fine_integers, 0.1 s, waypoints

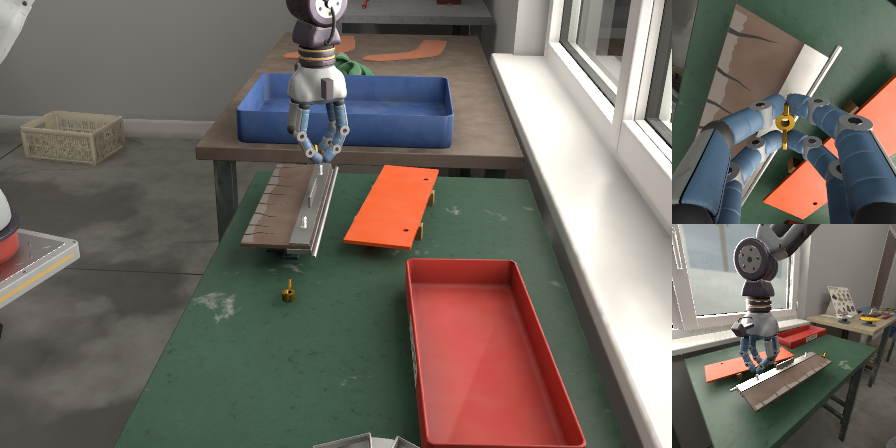R 760 -344 96, 0 0 -100, 72 -70 0, 0, tips 18 -5 146, 18 9 147, -18 7 146, -18 -7 146. Base. Camera -380 -846 532, 84 35 -42, 38 -92 0
76028,-34449,9594,28920,12241,68,0,1850,-488,14648,1842,948,14657,-1842,711,14641,-1842,-743,14615,0,0,0

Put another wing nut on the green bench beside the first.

66943,-36020,10594,29504,10722,96,0,1843,902,13982,1842,-1121,13661,-1842,-1220,13671,-1842,1104,13658,15,3,-4
